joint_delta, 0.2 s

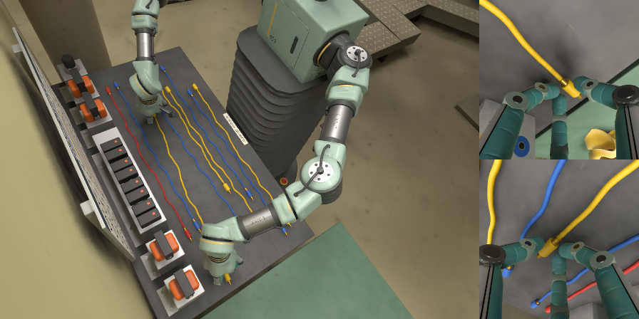R joints 95 13 -125 81 122 -84 85, 529 -130 25, -6 -23 -97, 100 6 -7, 15, tips 0 -29 147, 8 4 147, -7 5 147. L joints 86 43 -112 57 112 -85 26, 587 480 27, -1 24 -97, -97 25 7, 14, tips 0 29 147, 7 -4 147, -7 -4 147. Torso joints 416. Base. Camera 725 536 962, -36 -33 -87, -83 53 15

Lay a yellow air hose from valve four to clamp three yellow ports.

R490500498501485510503499t500500500i500500500m501500500 L490499501499492512498499t500500500i500500500m500499500 B500500500
